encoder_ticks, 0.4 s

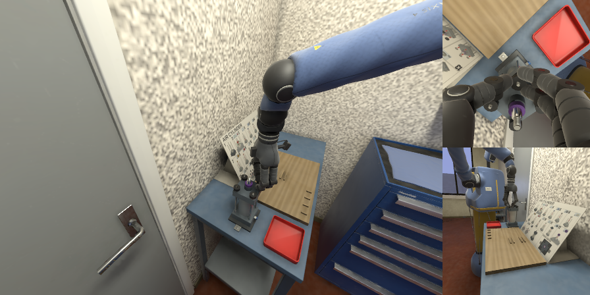R joints 130 24 -117 126 -62 24 -14, 580 -44 194, 0 -1 -100, -92 -40 0, 8, tips 0 -17 175, 15 10 176, -15 17 178. Torso joints 634. Base. Camera 144 11 619, 81 17 -56, 20 -98 -1
3531,2318,718,3487,1346,2319,1894,8,0,-17,175,15,10,176,-15,17,178,634,0,0,2048

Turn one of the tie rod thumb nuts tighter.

3522,2321,732,3485,1338,2318,2136,0,0,13,158,15,-10,166,-15,-10,165,635,0,0,2048
